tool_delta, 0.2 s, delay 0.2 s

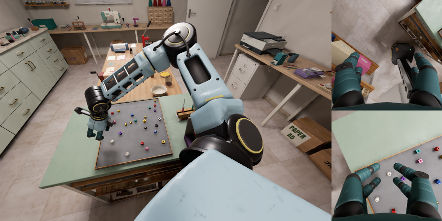R -297 458 308, -36 93 7, 18 -1 98, 28, tips 19 -22 131, 19 22 131, -19 22 131, -19 -22 131. L -469 260 -137, 0 100 0, 58 0 81, 112, tips 19 66 131, 19 -66 131, -19 -66 131, -19 66 131. Base. Head -54 46. Camera 574, 0 72 70, 100 0 0

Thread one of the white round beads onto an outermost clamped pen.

R499501507502501498501t500500499i500500499m500500499r500500499 L500500500 B500500500
